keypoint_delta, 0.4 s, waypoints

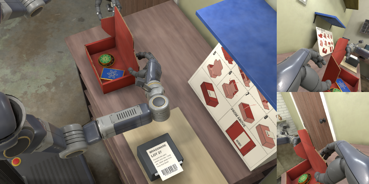R -10 971 748, -64 45 62, 54 -30 78, 42, tips 15 18 124, 24 75 125, 6 75 125, -10 40 66, -22 39 59. L -126 967 988, 5 44 -90, -94 31 10, 42, tips 15 -18 124, 23 -76 125, 6 -75 125, -10 -40 67, -21 -39 59. Base. Camera 1878, 0 84 54, 100 0 0

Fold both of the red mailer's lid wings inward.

R477507442524499536542498521t500500500i500500500m500500500r500500500l500500500 L499499499501500500501500500t500500500i500500500m500499500r500500500l500500500 B500500500
